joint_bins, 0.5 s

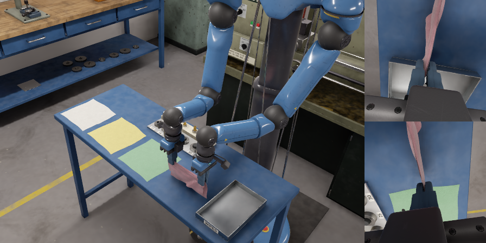R joints 5 4 107 0 -109 -78, 485 -250 108, 0 1 -100, 96 -30 0, 2. L joints -36 28 73 -1 -100 -72, 534 -92 108, 0 0 -100, -95 30 0, 8. Torso joints 795. Base. Camera 1489 252 1141, -73 -34 -59, -44 90 3

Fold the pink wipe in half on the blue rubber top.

128 127 134 126 122 132 0 127 128 134 127 123 125 21 128 128 128 128
